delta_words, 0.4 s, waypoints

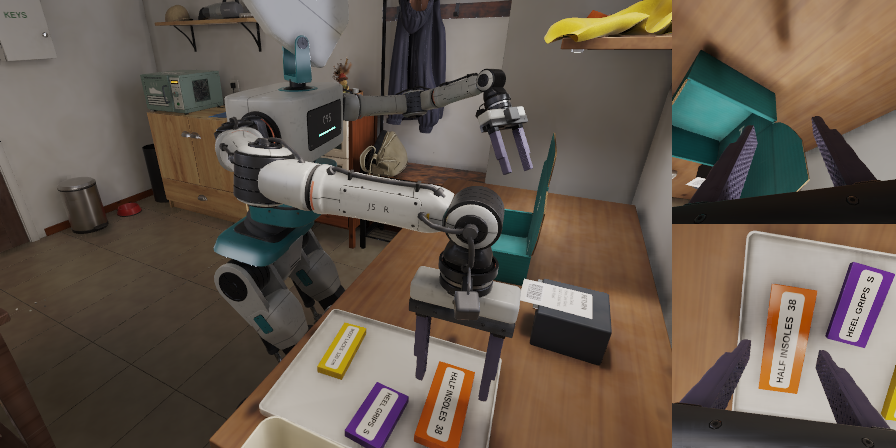R 157 457 415, 0 100 0, -90 0 44, 78. L 490 350 1042, 22 83 -52, 91 1 40, 66. Base. Camera 519, -1 44 90, 100 2 0

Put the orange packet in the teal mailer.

R down 41 near 2 L left 1 away 1
